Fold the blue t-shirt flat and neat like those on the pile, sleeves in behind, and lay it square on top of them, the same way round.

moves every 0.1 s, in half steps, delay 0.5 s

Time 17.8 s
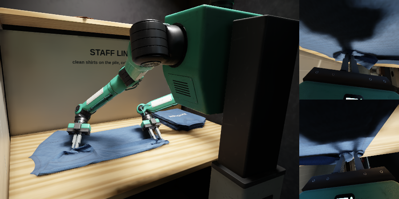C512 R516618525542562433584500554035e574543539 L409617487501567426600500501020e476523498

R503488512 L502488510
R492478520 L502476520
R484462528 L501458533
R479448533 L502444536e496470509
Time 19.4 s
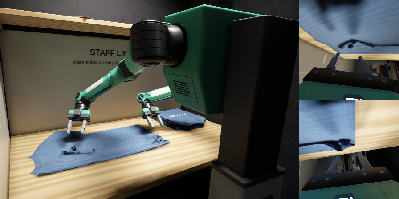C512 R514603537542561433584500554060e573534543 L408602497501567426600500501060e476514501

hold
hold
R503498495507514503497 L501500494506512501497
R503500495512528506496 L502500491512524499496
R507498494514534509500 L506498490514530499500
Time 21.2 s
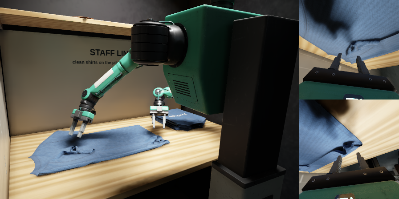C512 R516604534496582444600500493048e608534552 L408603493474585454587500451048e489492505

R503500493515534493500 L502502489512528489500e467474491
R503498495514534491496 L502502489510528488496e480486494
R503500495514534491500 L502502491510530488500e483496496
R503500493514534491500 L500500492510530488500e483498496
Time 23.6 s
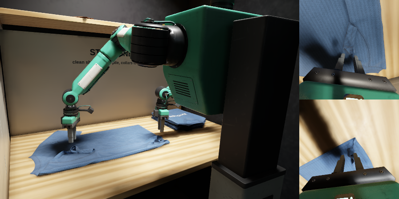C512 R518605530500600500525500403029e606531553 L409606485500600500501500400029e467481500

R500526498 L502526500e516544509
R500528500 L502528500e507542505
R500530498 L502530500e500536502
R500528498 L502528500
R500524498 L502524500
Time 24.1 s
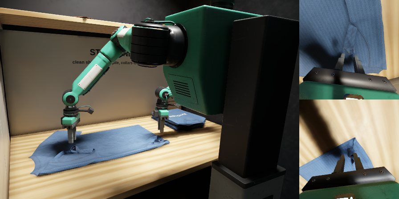C512 R518607530500600500525500403029e606531553 L409608485500600500501500400029e468483501

R502524498 L503522497
L502510500
R500502500
hold
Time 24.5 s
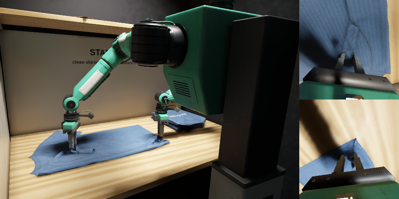C512 R518613530500600500525500403029e605534551 L409614485500600500501500400029e469490501

R502498498500500500492 L502498498500500500490
L502498498500500500490
hold
hold
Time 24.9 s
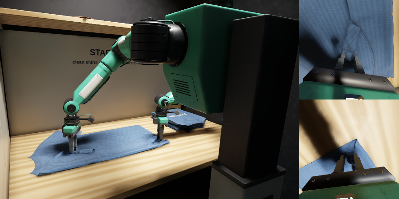C512 R518617530500600500525500403029e605535550 L409617485500600500501500400029e468493501

hold
hold
L502498498500500500503
hold
R502498498500500500492 L500498498500500500490
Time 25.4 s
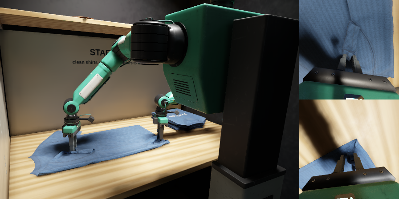C512 R518617530500600500525500403029e605535550 L409617485500600500501500400019e468493501

hold
hold
hold
R500498500500500500494 L502498500500500500494
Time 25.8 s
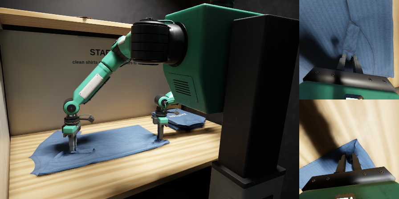C512 R518616530500600500525500403021e605535550 L409617485500600500501500400022e468493501

R500498500500500500494 L502498500500500500494
R502498498500500500495
R502498498
hold
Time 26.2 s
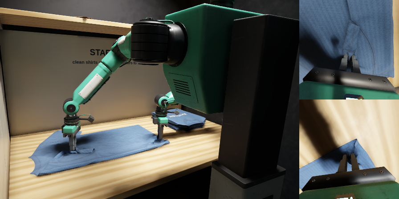C512 R518616530500600500525500403013e605535550 L409617485500600500501500400012e468493501

hold
hold
L502498498
hold
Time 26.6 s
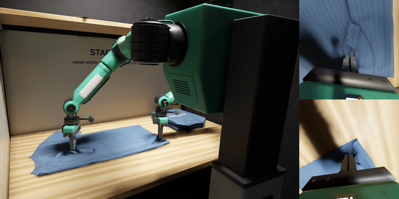C512 R518616530500600500525500403002e604535550 L409617485500600500501500400004e468493501

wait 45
R502494498500498500500 L502486498
R503488497500494500500 L503474495
R505484495500494500500 L505466493
R505482493500494500500 L508462490
R504480491500492500500 L510458488
R506480490500492500500 L511454485
R510480488500492500500 L514452480
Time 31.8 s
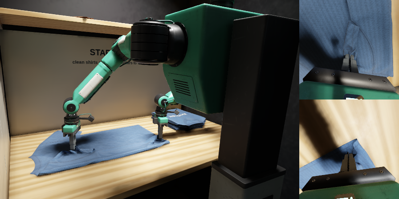C512 R518615530500600500527500404002e605535551 L409615485500600500501500400004e469491501

R511480487500492500500 L515450476
R513478485500490500500 L520444469e509456496
R514478480500490500500 L524440462
R515476476500490500500 L531436454
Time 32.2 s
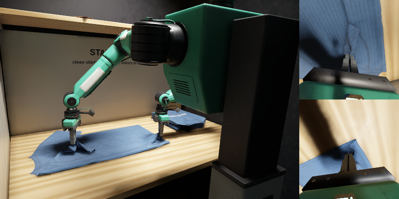C512 R519612528500600500532500405002e605533552 L411607483500600500501500400004e471484502

R516478472500492500500 L536436449
R518480471500492500500 L537442445
R521484473500490500500 L535450445
R519486473500490500500 L533460447
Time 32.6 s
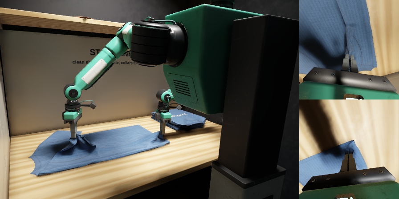C512 R521608525500600500538500407002e607531553 L414595477500600500501500400004e474474501

R517490476500492500500 L530468452e507472492
R515492476500492500500 L529474455
R513492477500492500500 L527478455502500500500
R513492477500492500500 L525482457
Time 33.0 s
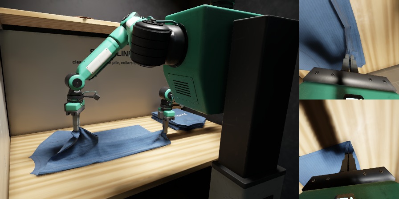C512 R525604520500600500544500410002e609530553 L422583466500600500501500400004e479464500

R514494480500492500500 L524486462500500500500
R512496481500492500500 L523490466
R511498485 L520494471
R508498490 L512498481
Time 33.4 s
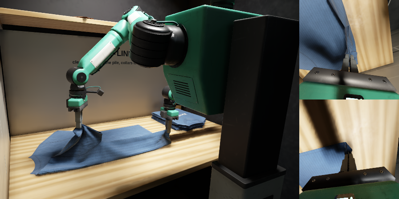C512 R528602516500600500549500413002e610529554 L427578458500600500501500400004e480460499

R503498495500498500500
hold
hold
hold
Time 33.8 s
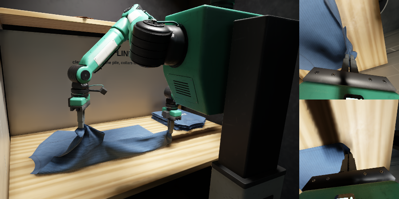C512 R530601512500600500553500415002e611529554 L432575450500600500501500400004e481458498

hold
R500500498
hold
hold
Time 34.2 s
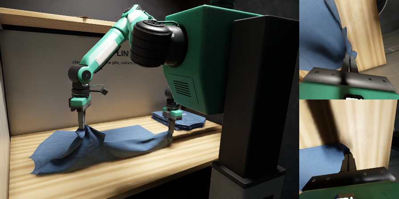C512 R531601511500600500554500416002e611529553 L433575449500600500501500400004e480459498

hold
hold
hold
hold
hold
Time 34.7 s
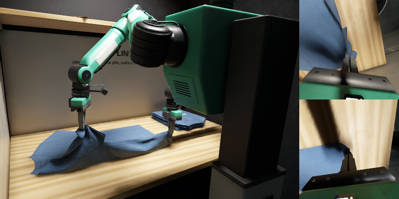C512 R531601511500600500554500416002e611530553 L433575449500600500501500400004e480459498

R497498505497500497500 L490498510496500499500
R492498512493500495500 L481500525492500500500e515498503
R489500517490500494500 L475502536488500501500
R490502519488500492500 L474504541486500501500
R488500519486500493500 L470506541485500499500
R488500519486500493500 L469508544485500499500
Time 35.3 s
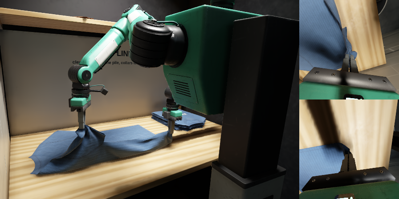C512 R531601511500600500554500416002e611530553 L433575449500600500501500400004e480459498

R486504520486500491500 L469512544484500500500
R486506520486500491500 L467516544482500502500
R486506521486500491500 L467520546482500502500
R486508521486500491500 L467522546482500500500
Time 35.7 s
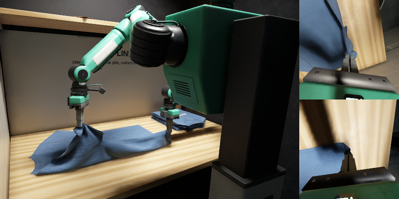C512 R528602515505600492554490416002e609529554 L427576457500600490501490400004e486461500

R488510521485500489500 L467526546482500500500
R488512519483500489500 L467532544482500500500
R486512520483500489500 L468536542482500500500
R488514519483500489500 L471538537482500500500
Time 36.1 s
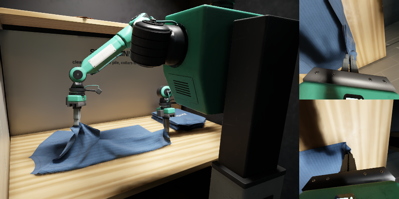C512 R525603520511598481552478418002e606529554 L420579467500598478501478402004e490471503

R489514515483498489500 L475540534482500500500
R493516514486500491500 L476542532482500500500
R492516512486500491500 L478544530482500500500
R492516512485500489500 L481544525482500502500
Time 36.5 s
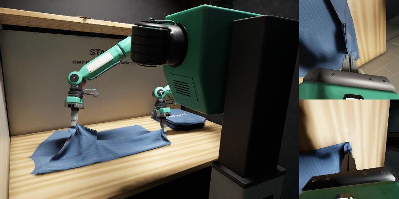C512 R522605524519594470550465421002e600531552 L413586477501594465501465406003e489484505

R492516510485500489500 L484546520482500502500
R495516507486500491500 L487546517484500500500
R497516507486500491500 L491544514484502500500
R499516504486500493500 L492542510484502502500
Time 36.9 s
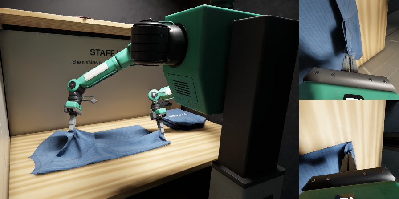C512 R520609528526588460547452426002e594534550 L407595485501588452501452412003e484498504

R498514502488500492500 L495542505486500501500
R500514500488500492500 L497538503488500501500
R500512500490500492500 L498534502488500501500
R502510498490500494500 L500530500490500500500
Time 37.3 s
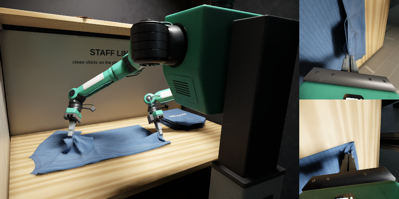C512 R519613531532580450543441432002e587537547 L404605490501580440501440420003e479512502

R502504498 L500518498
hold
L502496500500500500500
hold
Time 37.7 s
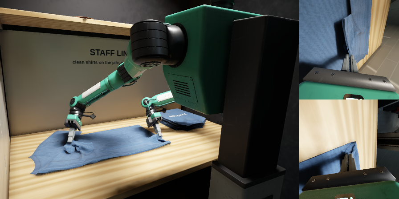C512 R518616531536573443539432438002e581539544 L403613491500573432501432427003e473523497

L502498498
hold
hold
R503498497 L505494495502500500500
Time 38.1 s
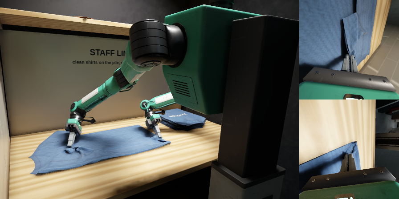C512 R518617531538571440538429440002e580540543 L402617492500571429501429429003e471526496

R508492490507500505500 L516476480508500500500e523464520
R512484481512500508500 L527456465515500501500
R518478478515500511500 L535444455516500500500
R518480478515500511500 L537448453516500500500
R516482478517500511500 L531454454516500500500
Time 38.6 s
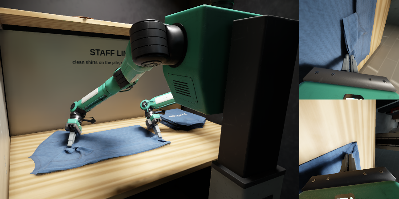C512 R518617531538571440538429440002e580540543 L403617491501571430501430429003e472525496

R513482477516500509500 L529456455516500498500
R513482477514500509500 L528454453514500499500e525434511
R513482477514500509500e530482514 L531454454515500501500e512422508
R516482478517500511500e514486509 L533454454515500501500e503416503
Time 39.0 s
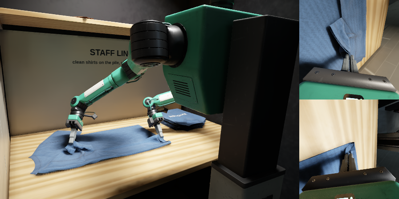C512 R521614527533579448543439434002e589538547 L409607483500578438501438422003e483511503

R514482479517500511500e527484510 L533454454516500498500e500418500
R514482479515500511500 L531456454516500498500e499426496
R514482479517500511500 L531456454515500501500e496432493
R513482477517500511500 L531454454515498501500e498432490
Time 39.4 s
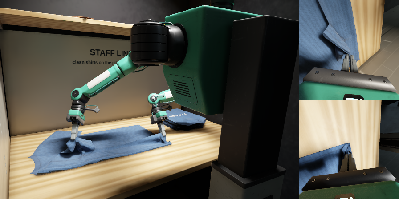C512 R523611523527586458547450427002e597535550 L415598473500585447501447415003e489496505

R515484476517500511500 L531456454516498498500
R514482479514500509500 L531456454516500498500
R514482479514500509500 L530456452514500499500
R517492474514500509500 L533472447515500501500
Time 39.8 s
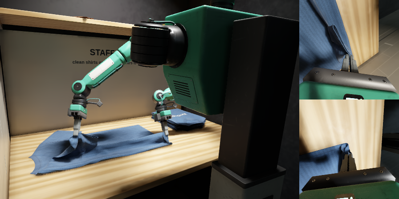C512 R526607519520593469550463422002e603531552 L421589464500590457501457410003e489478504

R521504467514500509500 L536490443515500501500
R521516467512500508500 L534510443512500499500
R518526471510500506500 L529526448508500498500
R515530474510500506500 L528534453506500499500
